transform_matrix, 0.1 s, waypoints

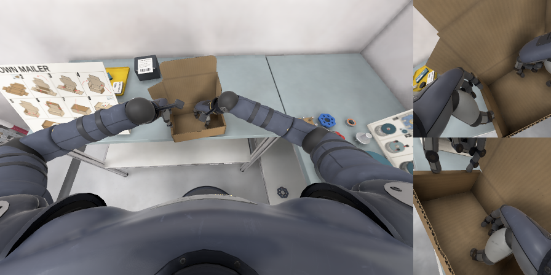R 483 7 867, -9 10 -99, 75 66 0, 33, tips 15 13 124, 15 79 125, 6 43 74, -10 40 66, -21 39 60. L 454 136 940, 0 -13 -99, -99 -12 1, 33, tips 15 -13 125, 15 -80 125, 6 -43 74, -10 -40 66, -21 -39 60. Base. Head -2 64. Camera 104 -4 1449, 44 -2 -90, -4 -100 0
right matrix: -0.652 0.753 -0.088 0.483 0.747 0.658 0.097 0.007 0.131 -0.003 -0.991 0.867; gripper: 0.033; thumb: 0.015 0.013 0.124; index: 0.015 0.079 0.125; middle: 0.006 0.043 0.074; ring: -0.010 0.040 0.066; little: -0.021 0.039 0.060
left matrix: 0.118 -0.993 0.004 0.454 -0.984 -0.117 -0.132 0.136 0.131 0.011 -0.991 0.940; gripper: 0.033; thumb: 0.015 -0.013 0.125; index: 0.015 -0.080 0.125; middle: 0.006 -0.043 0.074; ring: -0.010 -0.040 0.066; little: -0.021 -0.039 0.060
base: 0.000 0.000 0.000
head: -0.042 1.118

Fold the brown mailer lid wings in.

right matrix: -0.647 0.756 -0.096 0.484 0.749 0.654 0.103 0.007 0.140 -0.005 -0.990 0.855; gripper: 0.031; thumb: 0.019 0.014 0.124; index: 0.016 0.079 0.125; middle: 0.005 0.043 0.074
left matrix: 0.109 -0.994 -0.017 0.454 -0.986 -0.106 -0.130 0.138 0.127 0.031 -0.991 0.928; gripper: 0.038; thumb: 0.015 -0.013 0.124; index: 0.015 -0.088 0.126; middle: 0.006 -0.043 0.075
base: 0.000 0.000 0.001
